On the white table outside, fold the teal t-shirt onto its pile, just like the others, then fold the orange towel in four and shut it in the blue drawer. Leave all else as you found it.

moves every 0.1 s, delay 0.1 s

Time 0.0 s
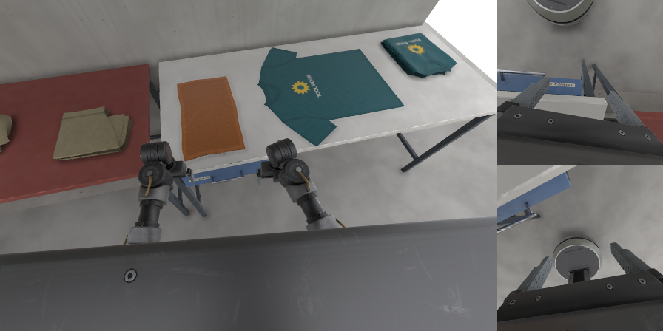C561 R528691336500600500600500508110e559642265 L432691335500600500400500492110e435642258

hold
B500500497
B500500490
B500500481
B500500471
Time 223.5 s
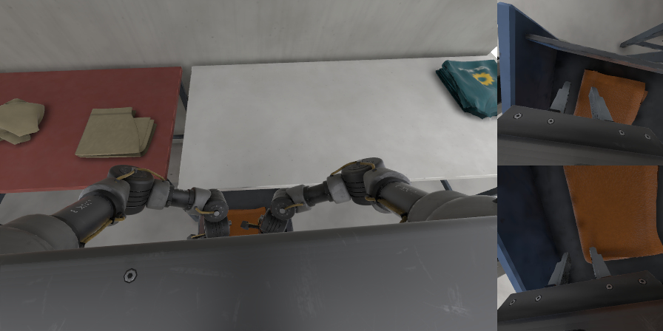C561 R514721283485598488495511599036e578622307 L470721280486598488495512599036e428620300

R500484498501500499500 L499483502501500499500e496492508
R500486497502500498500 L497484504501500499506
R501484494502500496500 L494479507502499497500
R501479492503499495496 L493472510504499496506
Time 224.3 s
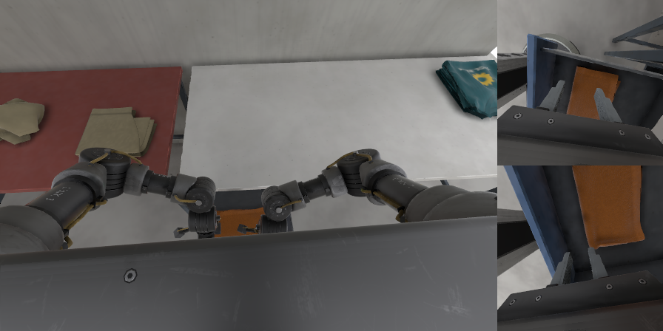C561 R515704279493600495495505600031e573619312 L466701286494600495495505600057e416610307

R501482494503500495500e468488512 L494475509503500497500e489478513
R501487496502500496500e474490509 L496483506502500498500e492485508
Re485495505 L498492502
R501498499
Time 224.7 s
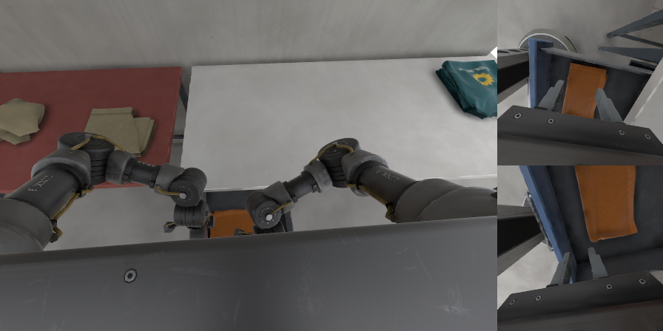C561 R516696277500600500495500600031e561614316 L464690289499600500495500600060e410602311

hold
hold
L500500500
R499500498500500500469 L499500500
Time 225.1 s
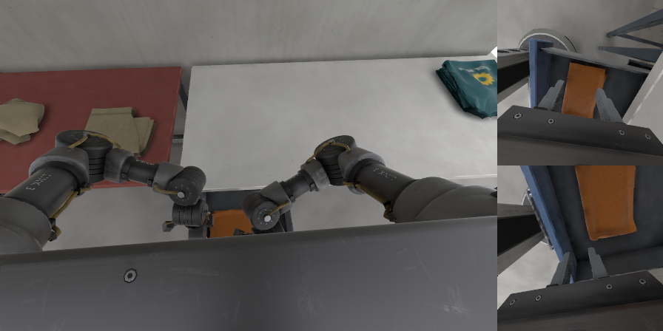C561 R516696276500600500495500600031e559613317 L464689290499600500495500600060e410601312

R499500495e495498500 L497499501
R499500491501499500500e489497501 L494497502501500499500
R499500487e483495502 L491496503502500499500
R498501483e479496501 L488495503502499500500
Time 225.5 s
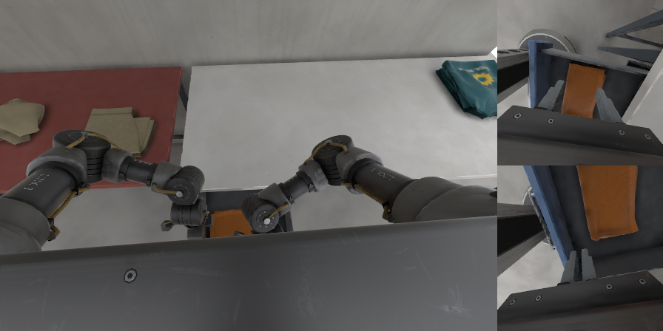C561 R516696275500600500495500600008e557613317 L463689290499600500495500600060e408600311

R497501481e479498498 L485494504502500500500
R497502480e483504493 L484493505503500500500
R497503480e486507490 L482492505503500500500
R496504481e488509489 L482492505503500500500
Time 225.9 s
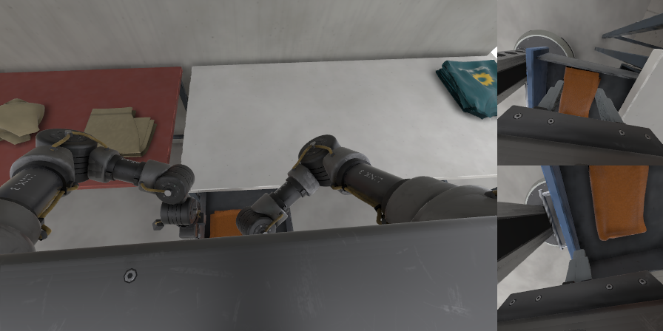C561 R515697267500600500494500600000e549613315 L457687292500600504495496600060e402598310

R495504482e489509488 L481492505503500500500
R494507482e490510487 L481493505503500501500
R493510482e491511485 L481492506504500501500
R494513485e494510487 L482492506504500500500
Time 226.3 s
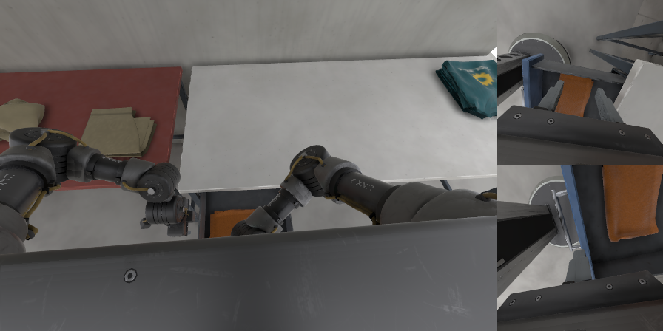C561 R513698260500600500494500600000e544616310 L450684294500600508495492600060e394594309

R496515490e503511489 L482492505503500500500
R498518495e511512491 L482493505503500500500
R499521499 L483492505503500500500
R500521501 L485493505503499500500
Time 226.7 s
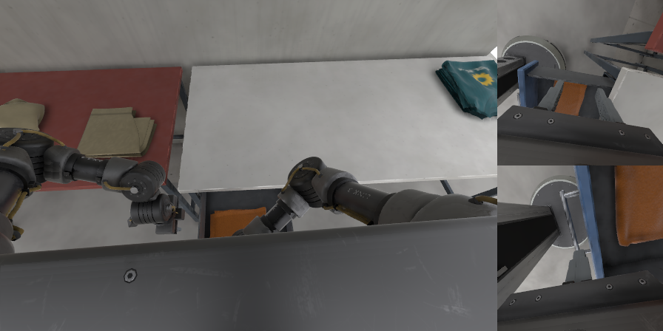C561 R511705255501600500494500600000e544621305 L441680296500599513495487599060e386590305

R500518501e516510492 L488494504
R500515504e518510494 L490496503502500500500
R500511508 L493497502
R500507512501500501500 L496498501
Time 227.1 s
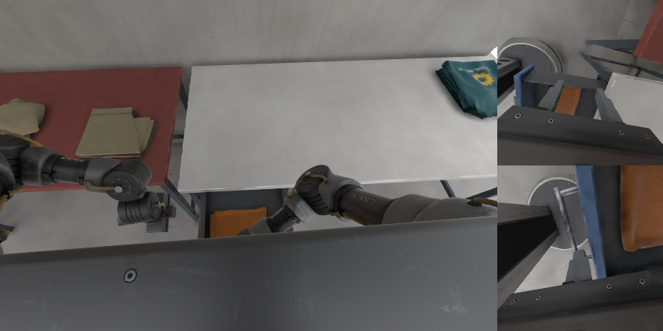C561 R511713255501600500494500600000e550625301 L436677298500599517494483598060e379587301

R500504511 L498499501
R500503511502500500500
R500502512502500500500
R500502512502500500500
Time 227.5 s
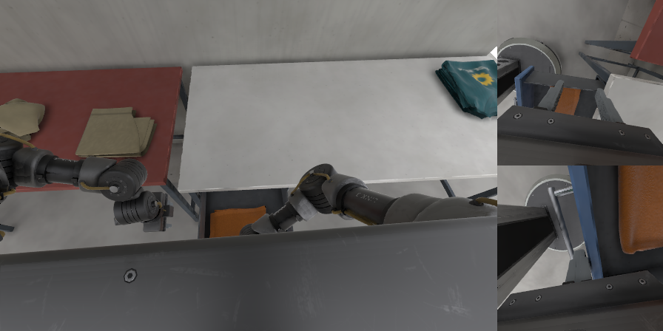C561 R510715259500600501494499600000e551625303 L435677299500598517494483598060e377587301

R500502514502500500500
R500501516502500500500
R500501518503500500500
R500501521504500500500
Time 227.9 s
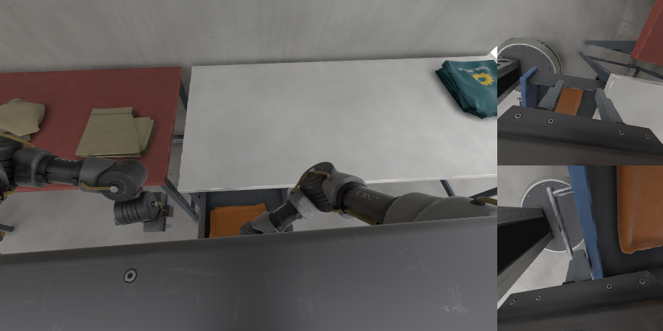C561 R510715263500600504494496600000e551624304 L434677298500599517494483598060e377587301

R499501524504500500500 L500500501
R499501527505500501500
R499501528505500501500
R499501528505500500500
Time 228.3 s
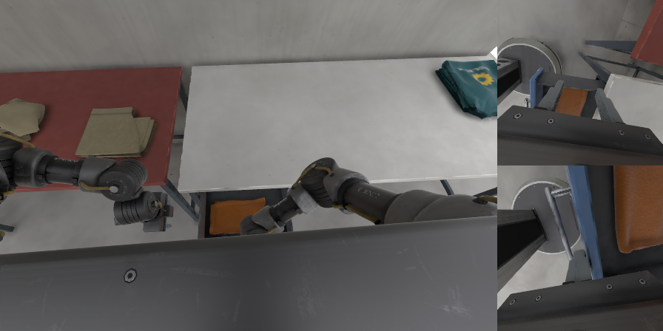C561 R510715269500600508494492600000e552622307 L434677299500599517494483598060e377587301

R499501529505500500500
R499501529505500500500
R499501530505500500500
R500501530505500500500
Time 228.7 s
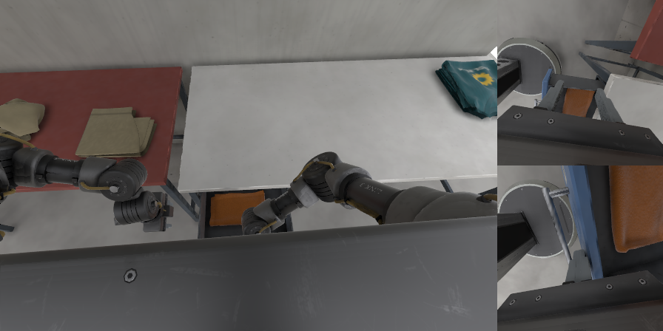C561 R509715278499599514494486599000e553620309 L434677299500599517494483598060e377587301

R500501530506500500500
R500501529506500500500
R500501530506500500500
R500501530506500500500e505496504
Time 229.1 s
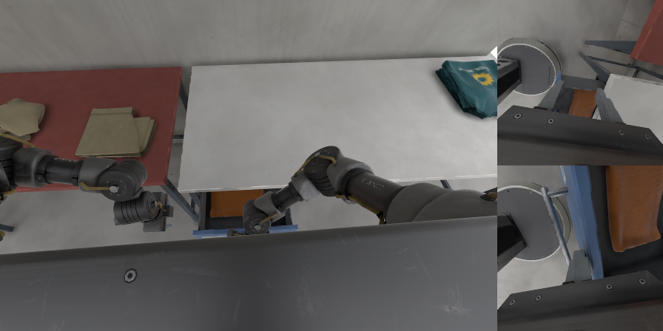C561 R509715289499598521494479598000e554617312 L434677299500599517494483598060e377587301

R500501529506500500500e506498503
R500501529506501500500
R500501530506501500500
R500501530506500500500
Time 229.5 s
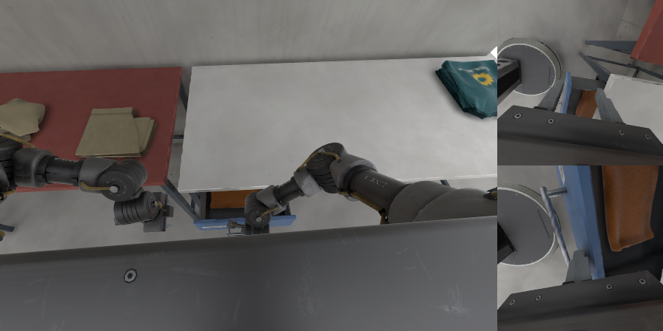C561 R508716299499596528494472596000e555616314 L434677299500599517494483598060e377587301

R500501530506500500500
R500501529506500500500
R500501529506500500500
R500501528506501500500e502497503
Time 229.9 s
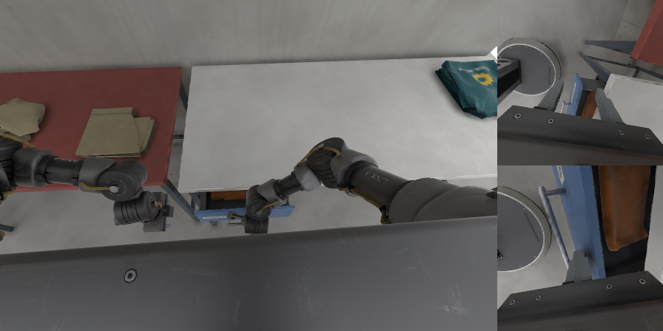C561 R507716309498594534494466594000e555614316 L434677299500599517494483598060e377587301

R500501527506501500500e504499502
R500500525505500500500
R500500523505500500500
R501500521
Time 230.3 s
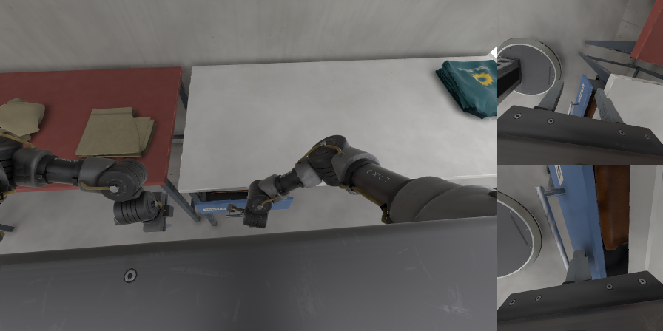C561 R507716317498592540495460592000e556613317 L434677299500599517494483598060e377587301

R501500517504500500500
R501500515
R501500513503501500500
R501500511
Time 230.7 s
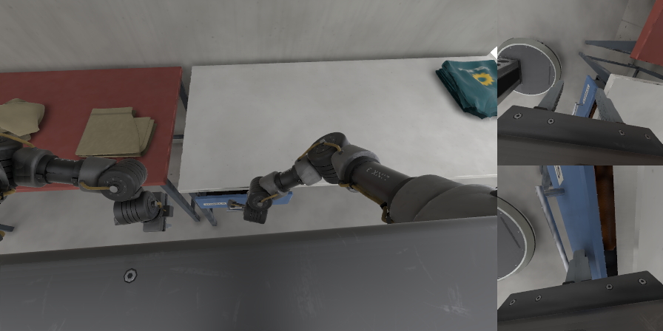C561 R507716324497590544494456590000e556612318 L435677298500599517494483598060e378586301

hold
hold
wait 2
R501500506
R501500507
